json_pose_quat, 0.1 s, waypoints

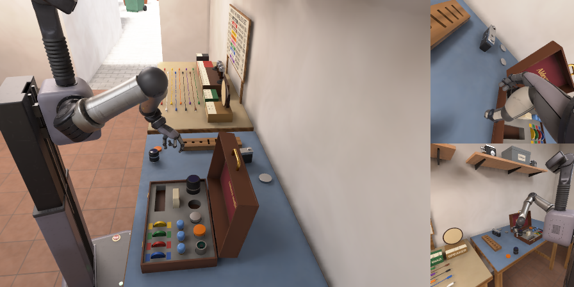R 396 -57 128, -3 -7 -100, 80 -60 2, 55, tips 12 5 105, 20 73 105, 6 73 105, -8 34 55. Base. Camera 195 -1010 803, 32 77 -56, 93 -36 4
{"arm": {"position": [0.396, -0.057, 0.128], "rotation": [0.024, 0.894, 0.447, -0.026], "gripper": 0.055, "thumb": [0.012, 0.005, 0.105], "index": [0.020, 0.073, 0.105], "middle": [0.006, 0.073, 0.105], "ring": [-0.008, 0.034, 0.055]}, "base": [0.000, 0.000, 0.000]}

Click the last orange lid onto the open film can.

{"arm": {"position": [0.383, 0.048, 0.104], "rotation": [0.014, 0.799, 0.601, -0.011], "middle": [0.006, 0.074, 0.105]}}
